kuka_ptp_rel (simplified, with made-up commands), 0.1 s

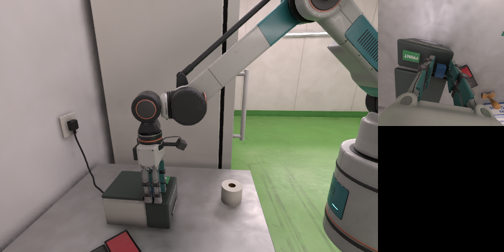R joints -22 52 129 0 90 13, 708 273 118, -1 0 -100, -16 99 0, 38. Torso joints 169. Camera 471 718 479, 27 -91 -32, -96 -28 -2

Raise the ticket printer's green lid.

PTP_REL {A1 -0.01, A2 0.27, A3 -0.23, A4 0.00, A5 0.00, A6 0.01}
